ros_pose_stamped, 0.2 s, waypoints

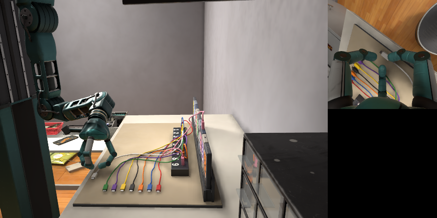R 360 -209 38, 8 -45 -89, -16 88 -45, 28, tips 0 -22 138, 19 11 136, -19 11 137. Base. Camera 759 -858 436, -23 93 -27, 97 24 -3
pose: {position: {x: 0.3602, y: -0.2093, z: 0.0384}, orientation: {x: -0.087, y: 0.969, z: -0.232, w: 0.021}}
gripper: {position: 0.0276}
thumb: {thumb_x: 0.0000, thumb_y: -0.0223, thumb_z: 0.1375}
index: {index_x: 0.0189, index_y: 0.0109, index_z: 0.1364}
middle: {middle_x: -0.0192, middle_y: 0.0111, middle_z: 0.1368}
base: {forward: 0.0000, left: 0.0000, turn_left: 0.000}

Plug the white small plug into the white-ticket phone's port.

pose: {position: {x: 0.3603, y: -0.2113, z: 0.0263}, orientation: {x: -0.078, y: 0.970, z: -0.231, w: 0.022}}
gripper: {position: 0.0282}
thumb: {thumb_x: 0.0000, thumb_y: -0.0229, thumb_z: 0.1374}
index: {index_x: 0.0190, index_y: 0.0112, index_z: 0.1364}
middle: {middle_x: -0.0195, middle_y: 0.0110, middle_z: 0.1367}
base: {forward: -0.0001, left: 0.0000, turn_left: 0.000}
